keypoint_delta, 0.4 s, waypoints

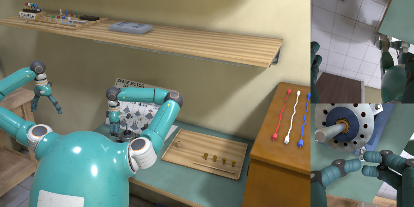R -205 844 1272, 1 100 0, -13 0 -99, 1, tips 0 -10 130, 12 10 132, -12 6 130. L -565 720 1312, 0 100 0, 98 0 -22, 126, tips 0 75 145, 12 -74 147, -12 -74 147. Camera 1815, 0 46 89, 100 0 0

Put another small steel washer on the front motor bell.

R499503500499499497500499506t500501499i500495497m500500500 L500500500500500501500500500
